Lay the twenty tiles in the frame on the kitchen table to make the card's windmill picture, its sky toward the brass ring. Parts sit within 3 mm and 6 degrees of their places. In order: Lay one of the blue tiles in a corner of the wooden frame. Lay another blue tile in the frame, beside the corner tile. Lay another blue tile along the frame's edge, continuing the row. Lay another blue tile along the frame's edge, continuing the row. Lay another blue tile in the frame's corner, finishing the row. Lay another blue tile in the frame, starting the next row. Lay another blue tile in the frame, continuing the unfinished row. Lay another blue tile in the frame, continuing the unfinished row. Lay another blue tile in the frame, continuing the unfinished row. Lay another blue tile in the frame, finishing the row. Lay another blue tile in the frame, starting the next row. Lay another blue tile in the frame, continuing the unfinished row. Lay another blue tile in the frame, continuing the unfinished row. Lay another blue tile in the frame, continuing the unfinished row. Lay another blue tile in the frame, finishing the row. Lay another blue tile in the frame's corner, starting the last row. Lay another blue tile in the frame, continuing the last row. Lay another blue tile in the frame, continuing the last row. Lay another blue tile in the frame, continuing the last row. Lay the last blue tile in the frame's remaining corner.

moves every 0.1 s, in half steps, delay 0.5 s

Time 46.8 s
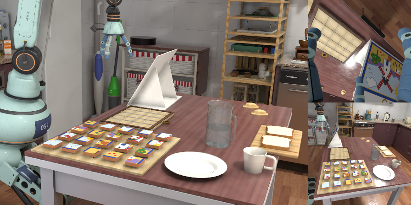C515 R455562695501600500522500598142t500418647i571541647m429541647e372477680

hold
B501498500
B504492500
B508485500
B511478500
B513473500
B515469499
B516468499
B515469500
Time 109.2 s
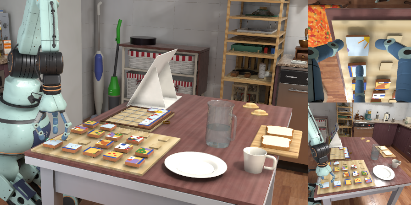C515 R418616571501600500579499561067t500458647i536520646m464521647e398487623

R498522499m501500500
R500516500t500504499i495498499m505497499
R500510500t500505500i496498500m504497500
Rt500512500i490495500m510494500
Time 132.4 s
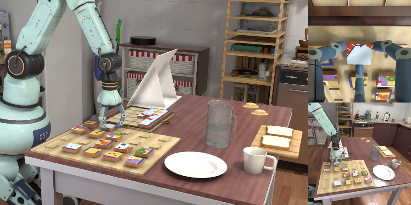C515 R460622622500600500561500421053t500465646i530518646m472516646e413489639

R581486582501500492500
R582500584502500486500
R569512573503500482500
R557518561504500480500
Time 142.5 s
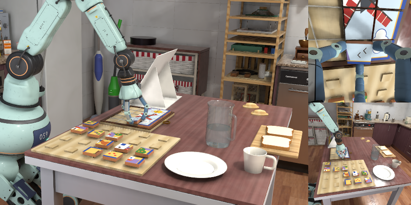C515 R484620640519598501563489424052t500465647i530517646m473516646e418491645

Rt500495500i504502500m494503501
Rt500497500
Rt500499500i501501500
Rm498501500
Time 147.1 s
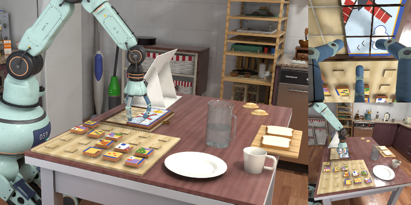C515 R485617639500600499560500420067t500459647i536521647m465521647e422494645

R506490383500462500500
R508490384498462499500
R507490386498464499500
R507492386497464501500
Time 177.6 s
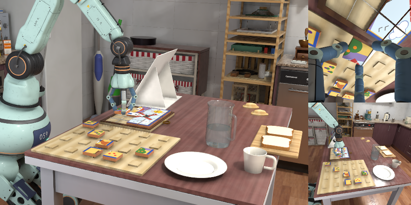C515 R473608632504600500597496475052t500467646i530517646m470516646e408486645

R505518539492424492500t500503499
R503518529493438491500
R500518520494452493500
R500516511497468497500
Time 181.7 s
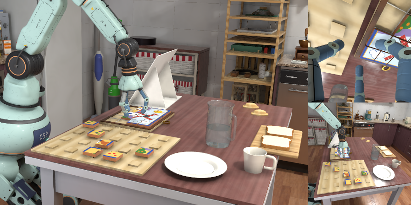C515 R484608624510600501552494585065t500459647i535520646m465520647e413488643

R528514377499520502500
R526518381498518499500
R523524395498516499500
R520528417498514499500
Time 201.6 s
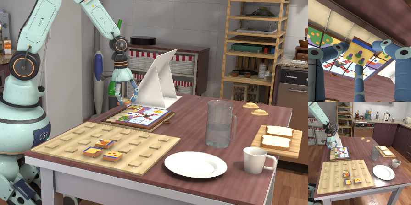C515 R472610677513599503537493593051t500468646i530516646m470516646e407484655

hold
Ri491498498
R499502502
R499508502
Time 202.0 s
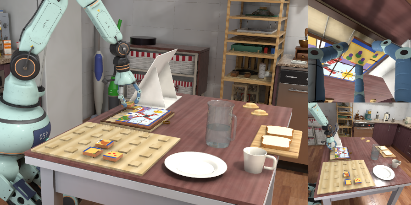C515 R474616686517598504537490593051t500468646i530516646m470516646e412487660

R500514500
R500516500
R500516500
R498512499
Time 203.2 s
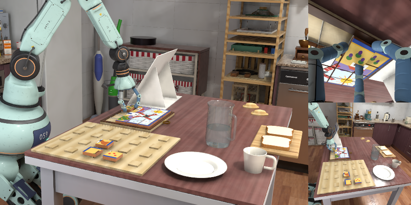C515 R474621686517598505537489592051t500468646i530517646m469516646e416490661

Ri502502500m498503500
Ri501501500
Rt500499500
R500498500
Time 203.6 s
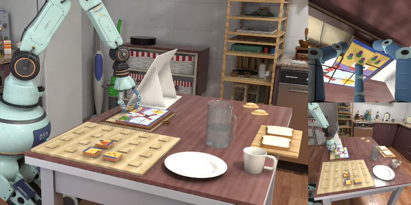C515 R474621686517598505539489591056t500466646i532518646m467517646e416490661

R500488500
R501476498
R498466480499502502500
R494460456501504503500
R491464424500506504500
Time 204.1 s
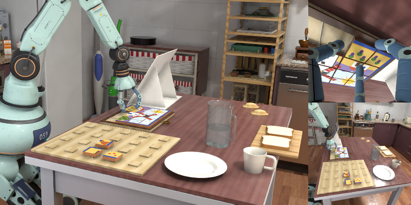C515 R474621686517598505540489591065t500460646i535520646m465521646e416490661

R490470396500508506500
R488478384499512508500
R488484380498516510500
R487490377498518510500
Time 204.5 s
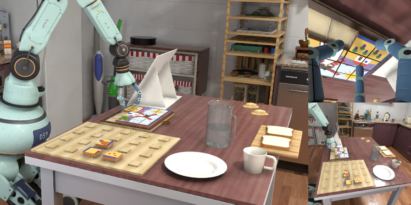C515 R474615682517598504540489591065t500460646i535520646m465521646e412487659

R487494377498518510500
R487496375497518512500
R487500375495516511500
R487502375496516509500
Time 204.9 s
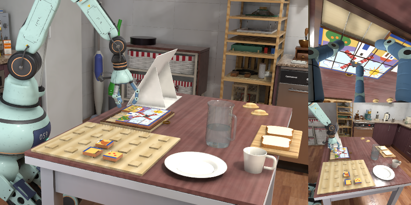C515 R471609660512599504548491587065t500460646i535520646m465521646e405484652

R485504376497518507500
R486508375498518506500
R487512375496518505500
R486516375497518503500
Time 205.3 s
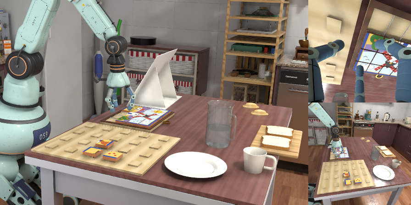C515 R468607632505600502559495580065t500460646i535520646m465521646e404484646

R487518382497516501500
R487522397497514501500
R490526415497512501500
R495526444498508499500
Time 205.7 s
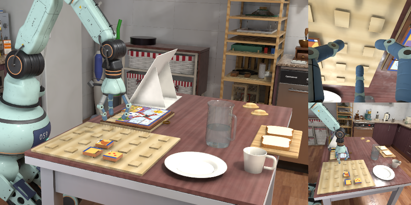C515 R465608605501600502569498572065t500460646i535520646m465521646e408487638

R498524469498504499500
R498514488
R499504497
hold
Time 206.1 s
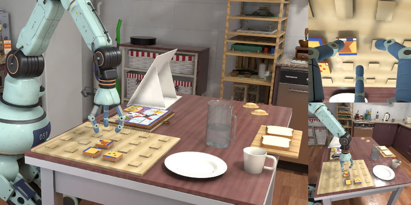C515 R462612581500600501577499564065t500460646i535520646m465521646e413493626

hold
R500510500500494500500
R500520500500488500500
R500522500
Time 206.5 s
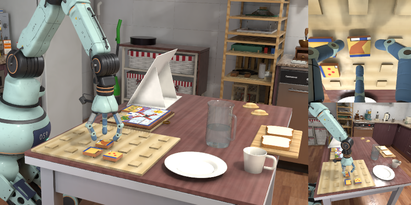C515 R462616575500600501579500562065t500460646i535520646m465521646e416496621

R500520500
R498518499t500503500i495498500m505497500
R500512500t500504500i496498500m504498500
R500504500t500508500i493496500m506496500
Rt500503500i496497499m504497499
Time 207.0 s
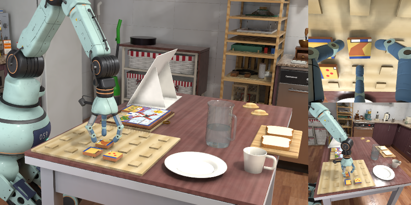C515 R462619575500600501576500565065t500460646i535520646m465521646e417497620

Rt500505499i493496498m507496498
Ri493495498
Rt500507499i492494499m506497499
R500498500i493494498m505497499
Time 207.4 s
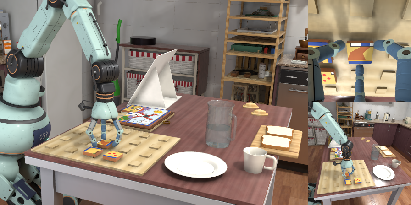C515 R462622575500600500575500566059t500462646i532519646m468519646e418499619

R500488500
R499478502
R500468511500506500500
R503464525500514500500
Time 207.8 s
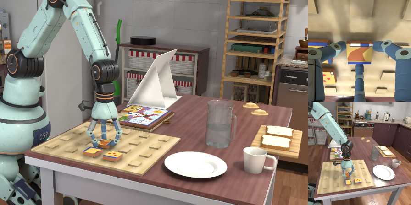C515 R462622575500600500575500566052t500465646i530518646m472516645e418499619

R504464547500528500500
R506468568500542500500
R507474581499558502500
R508480590499572502500
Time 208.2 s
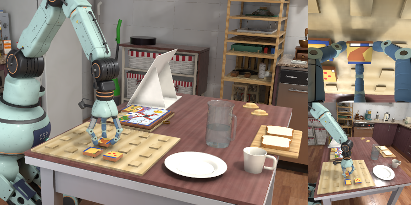C515 R462620575500600500575500566052t500465647i530518646m473516646e417498620

R509484593500584500500
R509488593503590499500
R506492594503594499500
R506494594503594499500t500506498i494493498m505498499
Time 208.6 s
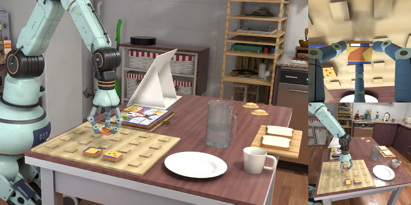C515 R463612585500600500587500549052t500465647i530518646m473516646e413492627

R509496593505592498500
R508498594508594497500
R507500592508592497500
R507502592510592498500
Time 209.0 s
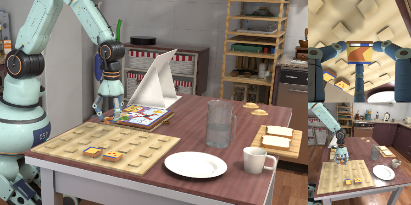C515 R464608605500600499599500490052t500465647i530518646m473516646e408487637

R508504594512594497500
R508504594512594497500
R508508594513594499500
R509512593515592500500
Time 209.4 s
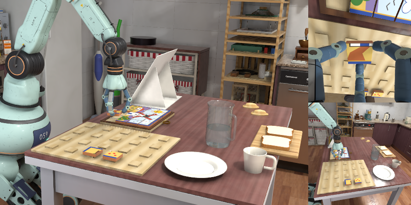C515 R466608626502600502568500427052t500465646i530517646m473516646e405484644

R507516586516586503500
R507518577514578502500
R506520563513564501500
R504520547511550500500m503497499
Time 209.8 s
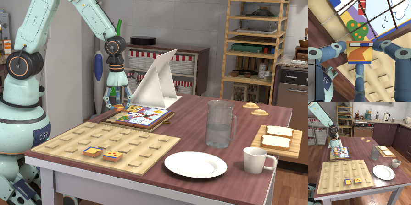C515 R467608647507600506505505400052t500465646i530517646m473516646e403483648

R501520529508534501500
R500516515506520500500
R500508504
hold
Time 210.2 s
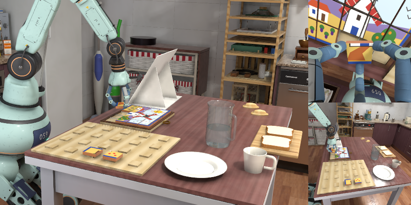C515 R469611666511599510443515419052t500465646i530517646m473516646e405484652

R500500500500500500500
hold
hold
R501508498
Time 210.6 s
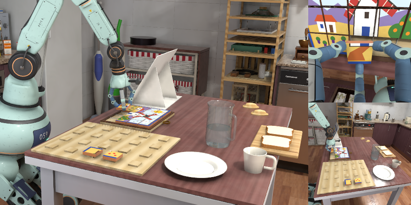C515 R469616673514598512423518439052t500465646i530517646m473515646e409485654

R501516498
R501518498
R500516500
R500512500
R500508500
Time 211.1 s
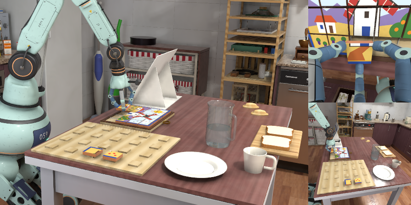C515 R469616674514598513422519440052t500465646i530517646m473515646e409486654

R498506499
R498504499t500505499i495495499m502499500
R498502499t500502500i498498500m501500500
R497500501500498500500t500499500i501500500m499500500
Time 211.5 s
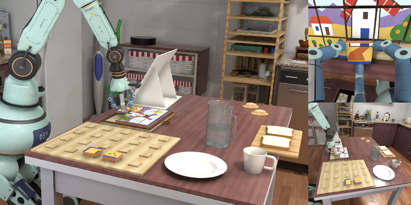C515 R470620673514598513422519440052t500465646i530517646m473515646e412487654

R497500501500496500500t500497500i503501500m497501500
R498500499500496500500t500495500i504502500m495502500
R500500500t500495500i504503500m494504500
Rt500498500i503502500m495504500
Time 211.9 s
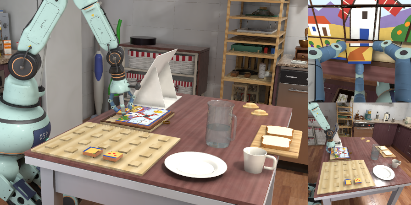C515 R469621673514598513422519440052t500465646i530517646m473516646e413488654

hold
hold
R500488500
R500476496
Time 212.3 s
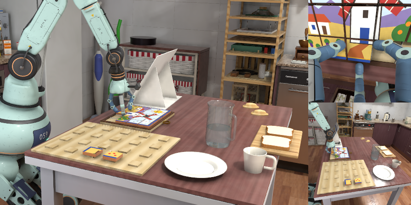C515 R469621673513598513424519438058t500461647i533519647m470517646e413488654

R500464478498496499500
R502460455497492501500
R501464425496484500500
R504472398493476501500
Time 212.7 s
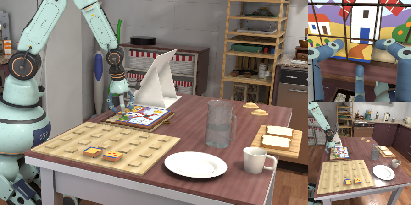C515 R469621673513598513424519438065t500459647i535520647m465520646e413488654

R503478384490468502500
R504484378490460502500
R505490376490454504500
R505494374488452503500
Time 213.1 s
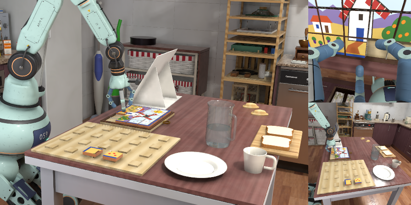C515 R469614668513598513426518435066t500459647i536520647m465520646e407485652

R504496378488452503500
R504498378490450504500
R505500376490450504500
R505502376491452505500
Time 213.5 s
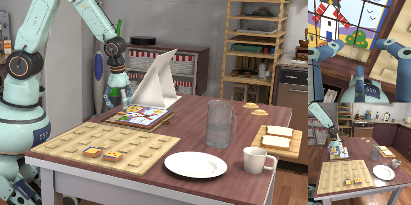C515 R470609644510599510443514419066t500459647i536520647m465520646e404484647

R503504375492452503500
R503506375495450502500
R504508378495450502500
R505512376496452500500
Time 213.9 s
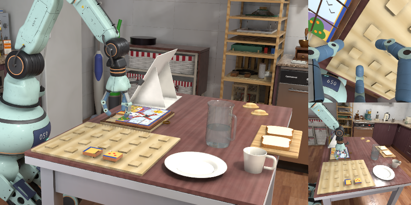C515 R470607616504600505477506403066t500459647i536520647m465520646e409487639

R503516375497454501500
R503520380498456499500
R503522399498464499500
R503524416498472499500
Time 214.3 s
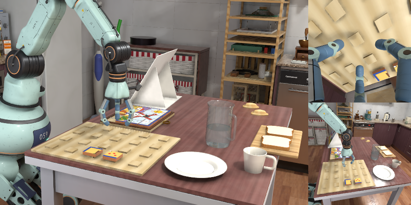C515 R471608589501600502514502401066t500459647i536520647m465520646e415493628

R503524447498482499500
R501522472498488499500
R500514489
hold
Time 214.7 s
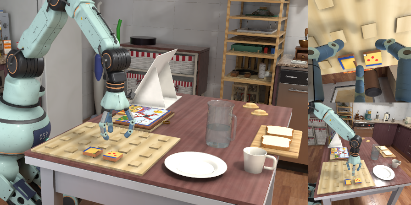C515 R472611562500600501548501412066t500459647i536520647m465520646e420503614

hold
hold
R500508500
R500518500
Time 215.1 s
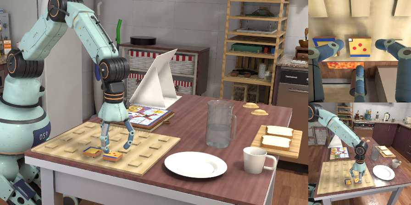C515 R472616549500600501561501421066t500459647i536520647m465520646e422511606

R500524500
R500522500i499500500
R500516500t500504499i495497499m504497499
R500510500t500505500i496498500m504498500
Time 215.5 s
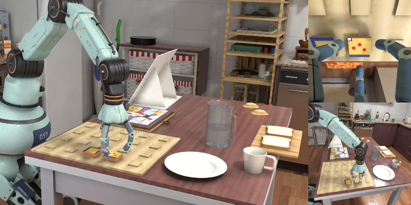C515 R472617548500600500561500421066t500459647i536520647m465520646e422511605

R500506500t500506500i496498500m504498501
Rt500504500i495497499m504498500
Rt500506499i492495498m507496499
Rm506496498
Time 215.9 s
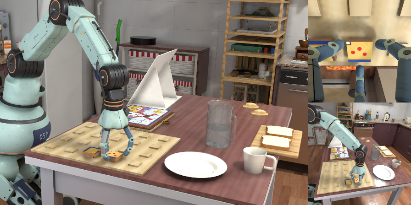C515 R472621548500600500561500421065t500459647i535520647m465520646e424513604

Rt500507498i492494498m506496498
R500498500
R500488500
R498476504500502500500i493493498
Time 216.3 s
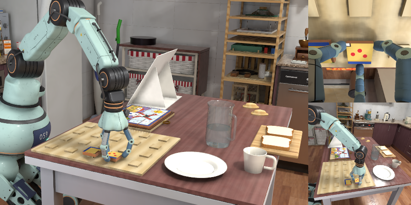C515 R472622548500600500561500421055t500464647i531518646m470518646e424514604

R498464521500506500500
R498456545500510500500
R496458576500520500500
R495464604500530500500
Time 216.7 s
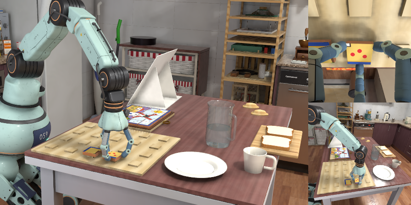C515 R472622548500600500561500421051t500465646i529518646m473516646e424514604

R493474619499540502500
R491480624502548501500
R491486624503552499500i494492498m504498499
R492490627503554499500
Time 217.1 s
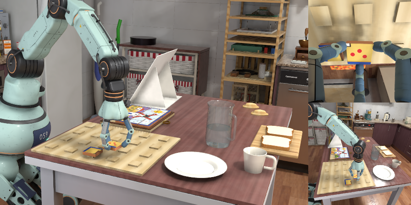C515 R472614555500600500556500417051t500465646i529518646m473516645e422508609

R492494627505554498500
R493498625508554497500
R491500624510554498500
R492502627510554496500
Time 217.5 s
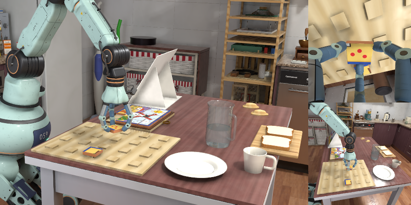C515 R470609582501600499527499404051t500465646i529518646m473516645e416495624

R493504625511554494500
R492506622512554497500
R491512624514554497500
R492516622514552497500
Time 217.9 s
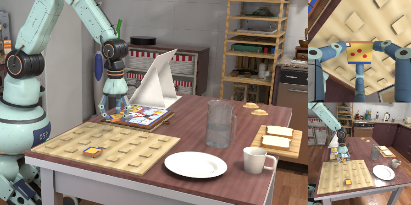C515 R468608609503600502486502401051t500465646i530517646m473516645e410488637

R494520608512544497500
R497524585510534498500
R498524556509524499500
R498522530507514499500
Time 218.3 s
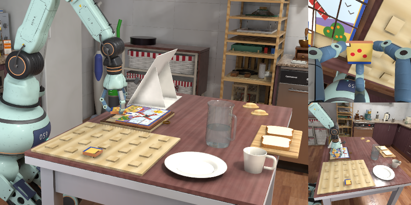C515 R466609637508599507448510415051t500465646i530517646m473516645e403484645

R499514513
Rm502497500
hold
hold
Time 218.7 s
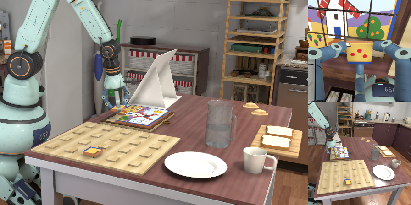C515 R465613659513599511425517436051t500465646i530517646m473516645e403483649

R501508498501500498500
R499516497499500497500
R498518499
R499516502
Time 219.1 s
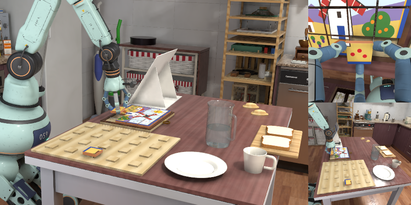C515 R465616661514598513422519440052t500465646i530517646m473516646e405484650

R500512500
R500508500
R498506499
Rt500505499i495494498m502498499
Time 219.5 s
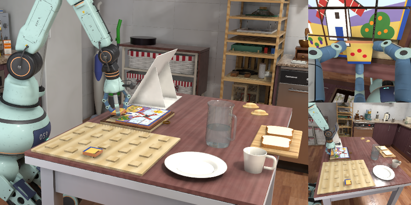C515 R465618661515598513423520440052t500465646i530517646m473516646e406484650

R498502499501498498500t500502500i498498500m501499500
R497500501501496498500t500499500i501501500m499501500
R499500502500496500500t500497500i503502500m497502500
R499500502t500495500i504502500m495503500
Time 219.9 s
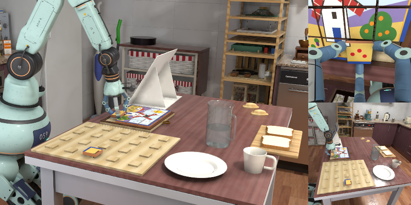C515 R465621661515598513423520440052t500465646i530517646m473516646e409486650

R500500500500498500500t500495500i504502500m493504500
Rt500498500
hold
hold
